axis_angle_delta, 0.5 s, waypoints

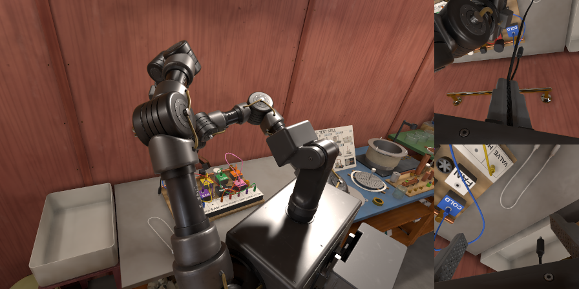R 556 -11 263, 21 20 -96, -68 73 0, 110. L 581 -1 550, 28 -27 -92, 72 70 1, 3. Camera -86 460 922, 58 -63 -51, -70 -71 7

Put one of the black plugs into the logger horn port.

right position: 2.8 2.7 0.0; rotation: 0.11 -0.98 0.15 0.2
left position: 0.0 0.1 0.0; rotation: -0.98 0.18 -0.10 0.2; gripper: 0.0
